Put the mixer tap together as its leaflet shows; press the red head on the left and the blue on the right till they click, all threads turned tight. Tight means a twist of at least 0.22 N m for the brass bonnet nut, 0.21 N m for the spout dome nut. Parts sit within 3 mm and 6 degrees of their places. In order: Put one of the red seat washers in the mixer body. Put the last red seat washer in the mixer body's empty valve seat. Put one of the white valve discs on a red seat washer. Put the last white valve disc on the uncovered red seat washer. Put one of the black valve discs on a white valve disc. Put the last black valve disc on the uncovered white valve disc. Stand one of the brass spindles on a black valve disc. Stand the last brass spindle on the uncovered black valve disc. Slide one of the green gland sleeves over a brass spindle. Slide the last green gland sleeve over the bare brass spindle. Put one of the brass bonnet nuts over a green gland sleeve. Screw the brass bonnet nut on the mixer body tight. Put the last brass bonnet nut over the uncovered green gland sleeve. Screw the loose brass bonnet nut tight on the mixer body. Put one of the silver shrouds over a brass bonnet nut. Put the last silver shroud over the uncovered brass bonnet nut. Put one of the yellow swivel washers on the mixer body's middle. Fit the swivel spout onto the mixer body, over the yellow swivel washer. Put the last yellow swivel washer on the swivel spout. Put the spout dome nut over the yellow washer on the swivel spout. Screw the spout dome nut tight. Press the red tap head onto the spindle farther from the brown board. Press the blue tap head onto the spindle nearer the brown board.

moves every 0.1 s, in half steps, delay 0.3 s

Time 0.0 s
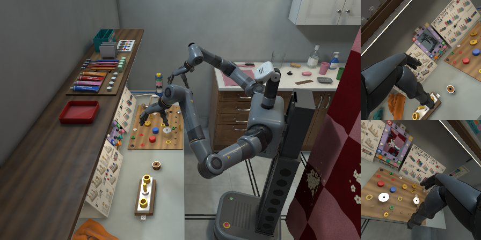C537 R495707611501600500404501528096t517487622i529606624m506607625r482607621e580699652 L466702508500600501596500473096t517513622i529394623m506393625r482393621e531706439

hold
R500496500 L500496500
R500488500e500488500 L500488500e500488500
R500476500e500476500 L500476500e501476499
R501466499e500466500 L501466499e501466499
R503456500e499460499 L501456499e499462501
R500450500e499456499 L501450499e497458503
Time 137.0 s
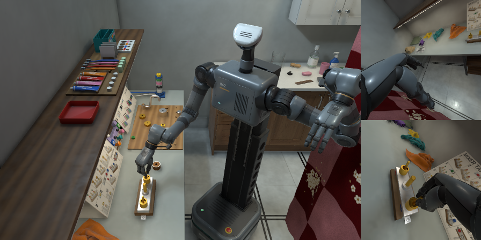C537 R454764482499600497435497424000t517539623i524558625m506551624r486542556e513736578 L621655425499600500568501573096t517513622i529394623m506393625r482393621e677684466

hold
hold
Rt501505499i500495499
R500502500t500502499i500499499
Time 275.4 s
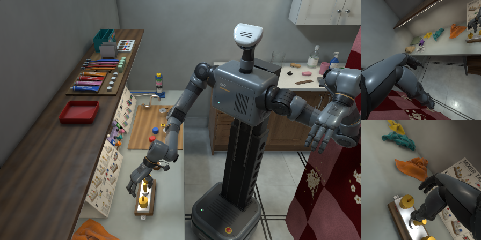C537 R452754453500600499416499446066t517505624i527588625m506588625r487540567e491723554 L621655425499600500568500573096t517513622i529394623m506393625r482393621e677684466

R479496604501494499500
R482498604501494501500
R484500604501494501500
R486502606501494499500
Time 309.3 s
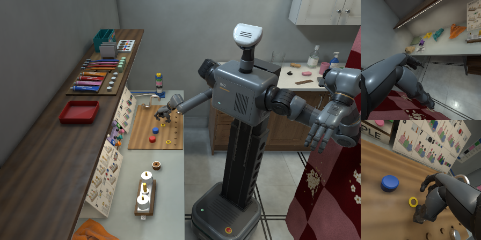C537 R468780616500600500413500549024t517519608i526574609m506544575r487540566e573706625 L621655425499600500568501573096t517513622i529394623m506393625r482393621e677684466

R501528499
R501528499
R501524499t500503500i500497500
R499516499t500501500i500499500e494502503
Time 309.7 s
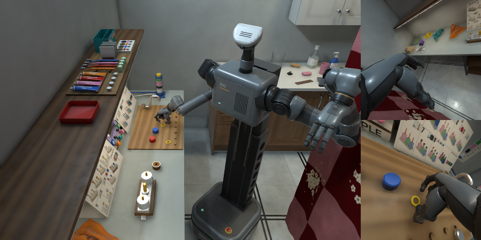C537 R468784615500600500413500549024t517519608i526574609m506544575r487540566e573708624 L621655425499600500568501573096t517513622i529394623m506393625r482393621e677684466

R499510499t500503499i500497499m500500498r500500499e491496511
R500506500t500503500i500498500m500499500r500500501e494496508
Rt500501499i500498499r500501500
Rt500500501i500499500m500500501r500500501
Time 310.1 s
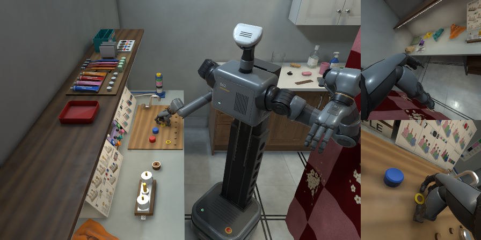C537 R468789615500600500413500549021t517520608i526572609m506544575r487540566e571709624 L621655425499600500568501573096t517513622i529394623m506393625r482393621e677684466

Rt500499500i500499500
Rt500503499i500497499m500500498r500500498
Rt500504500i500496501m500501500r500500499
Rt500504500i500496501m500500501r500500501
Rt500503501i500496501m500500501r500500501
Rt500500499i500499499
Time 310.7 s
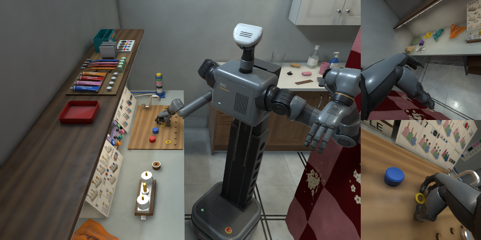C537 R468789615500600500413500549018t517522607i526569608m506544575r487540566e571709624 L621655425499600500568501573096t517513622i529394623m506393625r482393621e677684466

Rt501502499i500497498m500500497r500500498
Rr500500497
Rt501505499i500496498m500500497r500500497
Rm500500497r500500497
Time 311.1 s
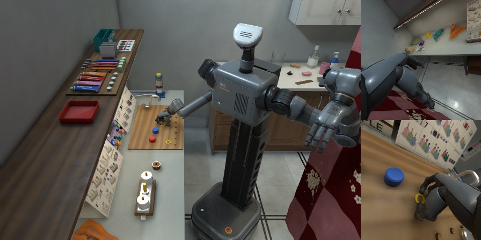C537 R468789615500600500413500549014t517524607i526566609m506544574r487540566e571709624 L621655425499600500568501573096t517513622i529394623m506393625r482393621e677684466

Rt500504499i499495498m500500497r500500497
Rm500500497r500500497
hold
R499500501m500500497r500500497
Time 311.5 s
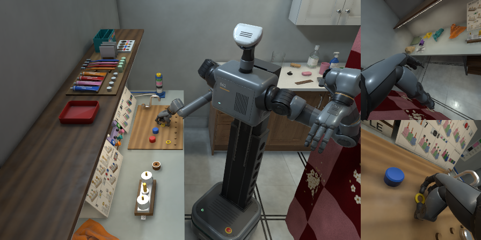C537 R468789615500600500413500549014t517525608i526567609m506544570r487540562e571709624 L621655425499600500568501573096t517513622i529394623m506393625r482393621e677684466

R500492503
R500480500
R490466493m500500497r500501498
R479456484
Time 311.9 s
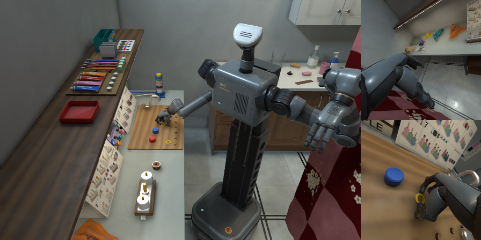C537 R468788615500600500413500549014t517525608i526567609m506544567r487541559e571709625 L621655425499600500568501573096t517513622i529394623m506393625r482393621e677684466

R464450468
R450450454500498500500m500501499r500502499e453518515
R441454440500496500500e438528510
R439456431500496500500e429536502
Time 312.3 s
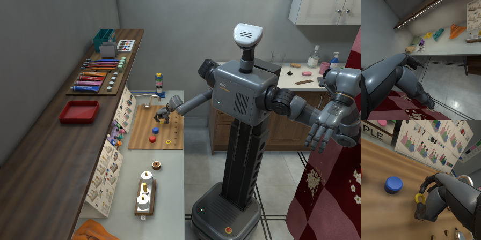C537 R464779612500600500413500549014t517525608i526567609m506544564r487541557e569709626 L621655425499600500568501573096t517513622i529394623m506393625r482393621e677684466

R440460424500496500500e422542492
R442464420500494500500e418542485
R445466417500494500500e418540479
R450468414500494500500e417538472
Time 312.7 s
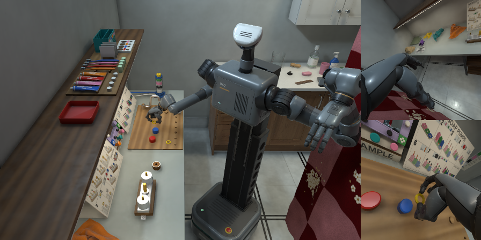C537 R451770597500600500412500547014t517525608i526567609m506545563r486543556e554716627 L621655426499600500568501573096t517513622i529394623m506393625r482393621e677684466

R455472410500492500500e420534466
R460476408500492500500e423530461
R467476403500492500500e427526457
R476478401499490499500
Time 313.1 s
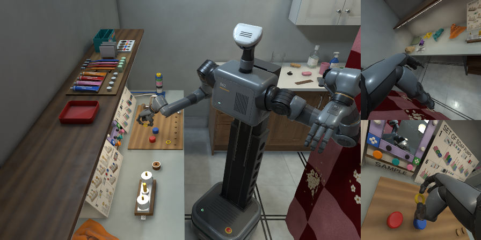C537 R440763579500600500409500542014t517525608i526567609m506545563r486543556e536725621 L621655425499600500568501573096t517513622i529394623m506393625r482393621e677684466

R483478399499490499500
R491482399500490500500
R500484397499490501500
R508486397499490501500
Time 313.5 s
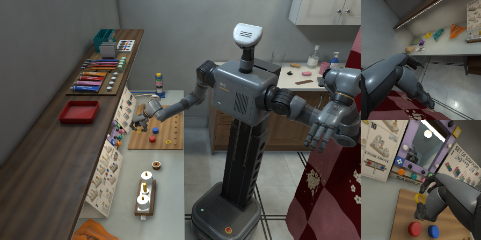C537 R435758557501600500407501536014t517525608i526567609m506545563r486543556e521730610 L621655425499600500568501573096t517513622i529394623m506393625r482393621e677684466

R516488398500488500500e461510446
R521490398499488499500e464506446
R525492400499488499500
R528494400499488501500
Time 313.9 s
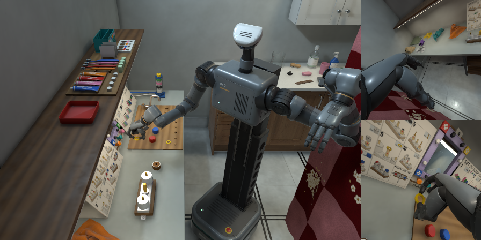C537 R436755535500600500404500529014t517525608i526567609m506545563r486543556e512733597 L621655425499600500568501573096t517513622i529394623m506393625r482393621e677684466

R532496401500488500500
R535498401500488500500
R534498400499488499500
R532500401499488499500e485496436
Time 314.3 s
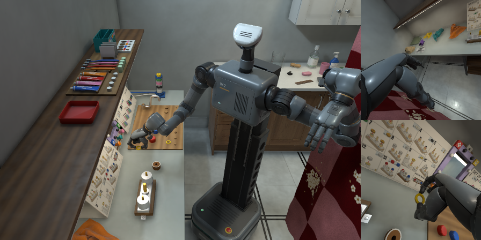C537 R441754516500600500402500521014t517525608i526567609m506545563r486543556e508734588 L621655425499600500568501573096t517513622i529394623m506393625r482393621e677684466

R530502401500488500500t502504498e485492436
R527504401499488501500e490490432
R523506400497488500500e491488431
R518508401499490499500e491482431
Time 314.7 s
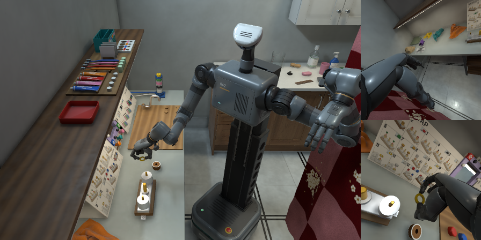C537 R450754492500600501401500512014t517525608i526567609m506545563r486543556e504733569 L621655425499600500568501573096t517513622i529394623m506393625r482393621e677684466

R511506414500492500500e484478440
R505506431499492501500e474474459
R499508453497494500500e478480474
R498506472
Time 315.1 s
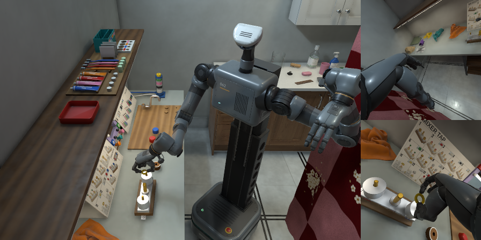C537 R454756471500600501400500504014t518525608i526567609m506545564r486543556e502729554 L621655425499600500568501573096t517513622i529394623m506393625r482393621e677684466

R500504489
R501500496500498500500
hold
hold
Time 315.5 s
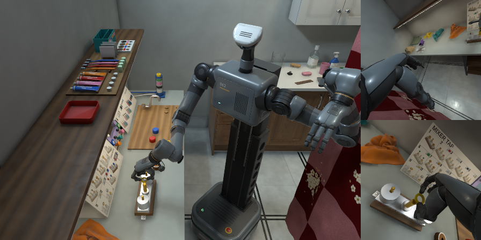C537 R454757464500600500400500502014t518525608i526567609m506545563r486543556e499726550 L620655425499600500568501573096t517513622i529394623m506393625r482393621e677684466

hold
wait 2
R501506501
R501512501
R501518501
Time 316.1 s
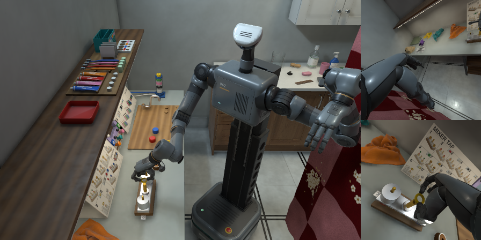C537 R454757463500600500400500501014t518525608i526567609m506545563r486543556e499726550 L621655425499600500568501573096t517513622i529394623m506393625r482393621e677684466

R500518500
R500516500
R500512500
R499512501
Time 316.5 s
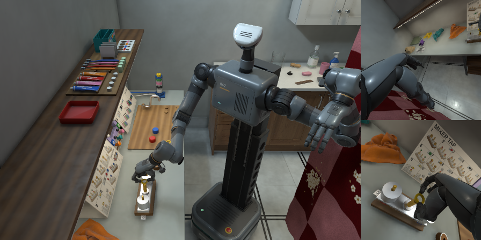C537 R454760464500600500400500501014t518525608i526567609m506545563r486543556e500727550 L621655425499600500568501573096t517513622i529394623m506393625r482393621e677684466

R497514503
R499518501
R500522500
R500524500
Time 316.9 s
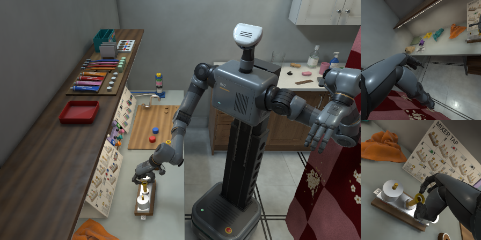C537 R454763464500600500400500501014t518525608i526567609m506545563r486543556e500727551 L621655425499600500568501573096t517513622i529394623m506393625r482393621e677684466

R500524500
R500522500
R500520500
R501514499e494498503
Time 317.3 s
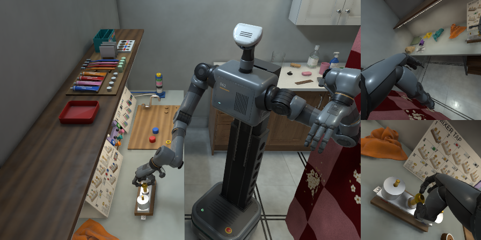C537 R454768464500600500400500501014t518525608i526567609m506545563r486543556e501728551 L621655425499600500568501573096t517513622i529394623m506393625r482393621e677684466

R501508499e487496504
R500504500
Rt500503498i500497499m500500501r500499501
Rm500500502r500499502
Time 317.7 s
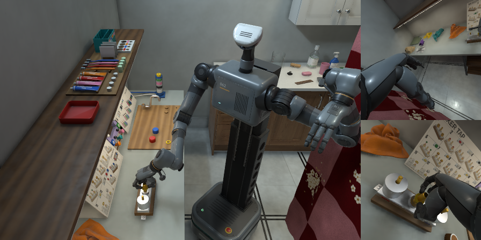C537 R454771464500600500400500501014t518525608i526567609m506545563r486543556e500728552 L621655425499600500568501573096t517513622i529394623m506393625r482393621e677684466

Ri500496499
Rt500502499i500496499
Rt500501500i500499500m500500499r500500499
R500500500t500499500i500500499
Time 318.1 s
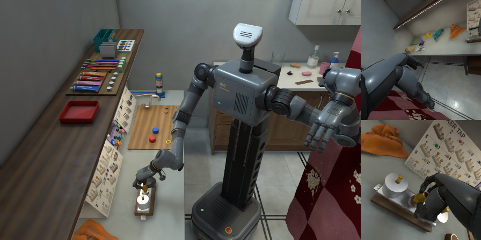C537 R454771464500600500400500501014t518525607i526567609m506545564r487542558e500728552 L621655425499600500568501573096t517513622i529394623m506393625r482393621e677684466

Rt500498500i500501499
Rt500497500i500503500
Rt500497500i500504500
Rt500495500i500506500m500500502r500500501
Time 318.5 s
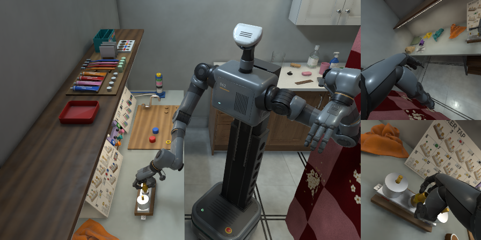C537 R454772464500600500400500501015t517525607i526567609m506545563r487542557e500728552 L621655425499600500568501573096t517513622i529394623m506393625r482393621e677684466

Rm500500503r500499505
Rm500499508r500498506
Rr500498506
Rm500498509r500499505
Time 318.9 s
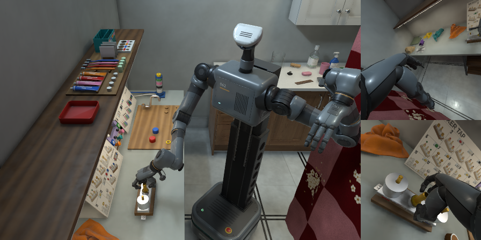C537 R454771464500600500400500501023t517519607i526573609m506545565r487542558e500728552 L621655425499600500568501573096t517513622i529394623m506393625r482393621e677684466

Rm500499509
R500504497m500500509
R500490497m500502507r500500501
R499472499
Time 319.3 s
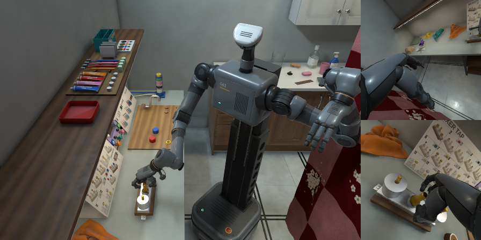C537 R454771464500600500400500501023t517519607i526574609m506542574r487540565e500728552 L621655426499600500568501573096t517513622i529394623m506393625r482393621e677684466

R499452499m500501503
R500440500m500501499
R500448500m500500495
R499464501
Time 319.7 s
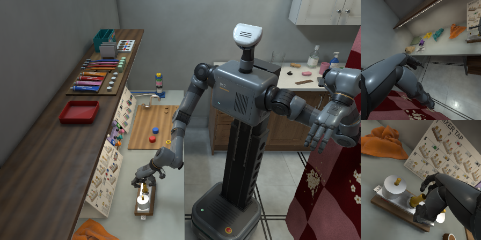C537 R454766464500600500400500501024t517519607i526574609m506544581r487540566e499727552 L621655425499600500568501573096t517513622i529394623m506393625r482393621e677684466

R499482501m500499496
hold
hold
hold
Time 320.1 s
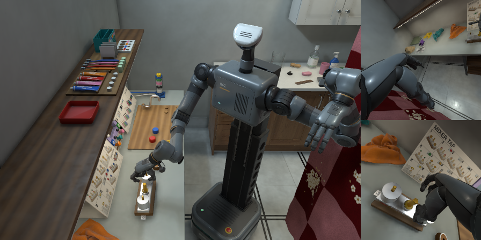C537 R454758464500600500400500501024t517519607i526574609m506544576r487540566e498726551 L621655425499600500568501573096t517513622i529394623m506393625r482393621e677684466

Rt500498504i500503506m500500504
Rt500490512i501513514m500505522
Rt499479515i502524514m500528542
Rt500474510i502526507m500552543
Rt500479503m500555526
Ri501507499m500535506
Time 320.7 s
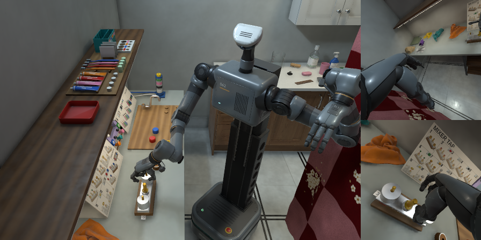C537 R454758464500600500400500501035t517513616i527584620m506545590r487540566e498726551 L621655425499600500568501573096t517513622i529394623m506393625r482393621e677684466

Rt500495499m500517499
Rm500507499
hold
R499498501t500502501i499493501m500496500
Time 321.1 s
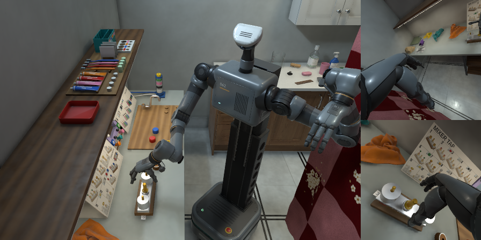C537 R454758464500600500400500501096t517489622i529605623m506600625r487540566e498726551 L621655425499600500568501573096t517513622i529394623m506393625r482393621e677684466

R496490510t500508501i499487501m500489500
R490482521500498500500t500511502i499485501m500488500
R481478546500492500500t500511501i499487500m500488500e485504545
R475476569500490500500t500512500i499488500m500488500e482508568
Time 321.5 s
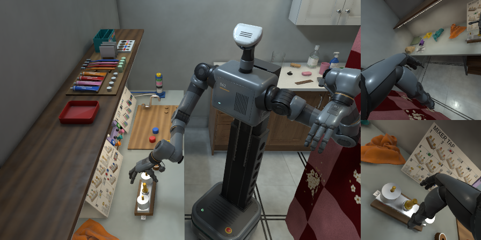C537 R454757464500600500400500501096t517488622i529604624m506606624r487540566e498726551 L621655425499600500568501573096t517513622i529394623m506393625r482393621e677684466

R472478589500488500500t500511500i499489500m500488500
R473482599500486500500t500511500i500495500m500488500
R475484603500484500500t500510500i500496500m500495500
R477484603500484500500t500504500m500496500
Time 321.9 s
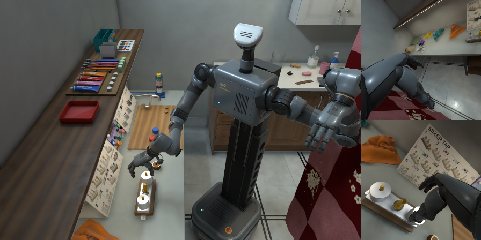C537 R449752475500600500400500495065t517504624i527584625m506588624r487540566e495728564 L621655425499600500568501573096t517513622i529394623m506393625r482393621e677684466

R479486602500484500500t500503500e507492602
R480488603501486499500t500500499m500499500e511484603
R483490606501486499500t500505500i500497500m500497500r500501499
R483490606500484500500t500501500i500499500m500499500r500500501
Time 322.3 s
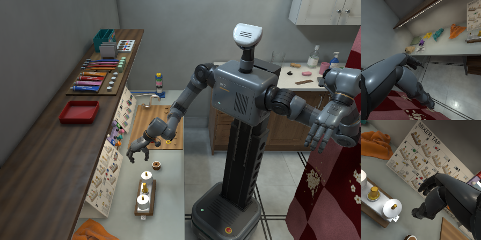C537 R444749497500600499401500483049t517513624i526578625m506579624r487540566e496728587 L621655425499600500568501573096t517513622i529394623m506393625r482393621e677684466

R484490604501484501500t500504500i500498500m500497500r500500499
R487490604501486501500t500499500i500501500m500501500r500500501
R489492606500486500500
R489492606500484500500t500499500
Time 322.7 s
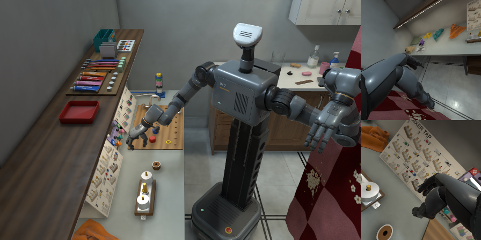C537 R440747520500600499404500472045t517516624i526577625m506577624r487540566e502723608 L621655425499600500568501573096t517513622i529394623m506393625r482393621e677684466

R489492606500484500500i500501500
R489492606503484500500
R490494605503484500500
R490494605500486500500
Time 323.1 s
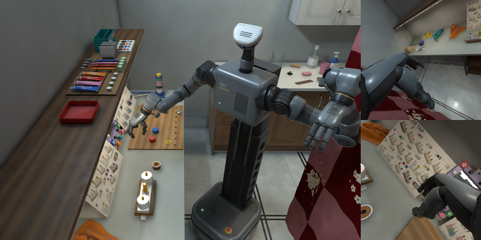C537 R437744543500600499408500461046t517515623i526577625m506578624r487540567e514716626 L621655425499600500568501573096t517513622i529394623m506393625r482393621e677684466

R491494606500486500500
R491494606500484500500
R491494606500484500500
R491496606501484499500
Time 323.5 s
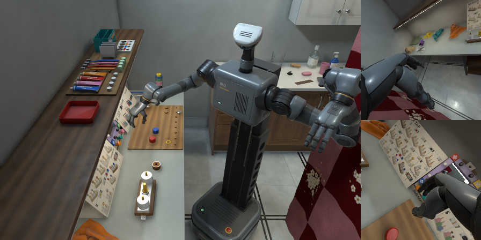C537 R435743563500600500413500451046t517515623i526578625m506578624r487540567e523709634 L621655425499600500568501573096t517513622i529394623m506393625r482393621e677684466

R491496606501484499500
R491494606500484500500
R493494605501486501500e516504499
R494496606501484499500e507514493
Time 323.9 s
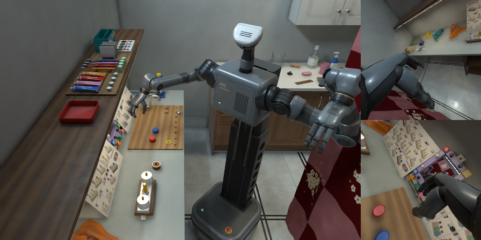C537 R433742586500600500419500441046t517515623i526578625m506578624r487540567e531701641 L621655425499600500568501573096t517513622i529394623m506393625r482393621e677684466

R493498605501484499500
R491496606500484500500
R491498606500484500500
R491496606501484499500
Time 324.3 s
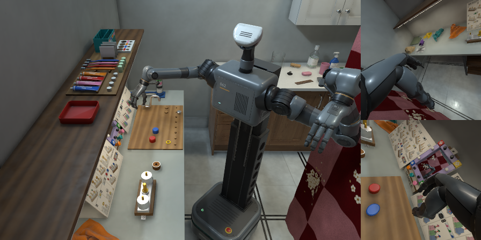C537 R431740612500600500428500431046t517515623i526578625m506578624r487540567e534699642 L621655425499600500568501573096t517513622i529394623m506393625r482393621e677684466

R491498606503484500500
R490498605501484501500
R490498605500484500500
R489498603501484499500
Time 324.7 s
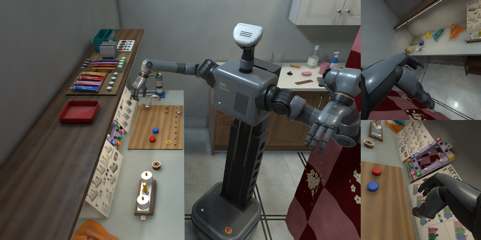C537 R429739635500600500436500423046t517515623i526578625m506578624r487540567e528696644 L621655426499600500568501573096t517513622i529394623m506393625r482393621e677684466

R489500592501486499500
R492502578503490500500
R494504556503492500500
R497502534
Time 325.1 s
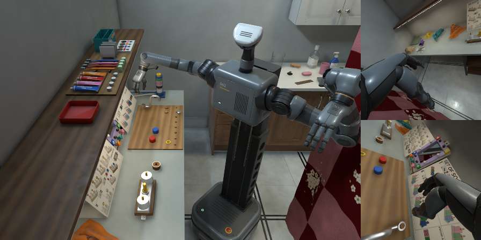C537 R427739655500600499445499417046t517515623i526578625m506578624r487540567e519692643 L621655425499600500568501573096t517513622i529394623m506393625r482393621e677684466

R500500517
hold
hold
hold
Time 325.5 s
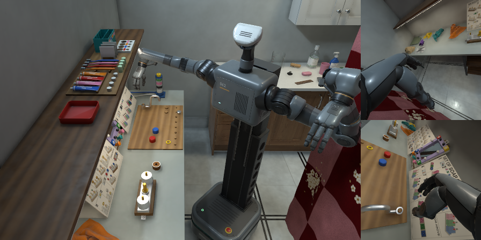C537 R425739667500600499450499413046t517515623i526578625m506578624r487540567e506686641 L620655425499600500568501573096t517513622i529394623m506393625r482393621e677684466

R500502500
R500508500e499504501 L500506500e500508500
R500520500e499516501 L500520500e500520500
R500532500e497530500 L500534500e500534500
